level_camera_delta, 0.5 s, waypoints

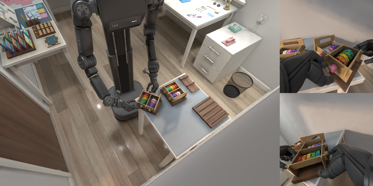R -16 945 516, 65 51 56, 65 0 -76, 31, tips 13 16 105, 9 82 104, 5 36 63, -8 34 56, -17 33 50. L 83 943 609, -43 82 -37, -66 0 75, 7, tips 13 -16 104, 17 -36 97, 5 -37 62, -8 -34 56, -18 -33 50. Base. Camera 986, 1 84 54, 100 -1 0

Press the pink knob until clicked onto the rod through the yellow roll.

R508500512501496499483t500501500i507458495m500500500r500500499l500501500 L494498492500501500522t500500500i499455509m500501500r500500500l501500499 B500500500
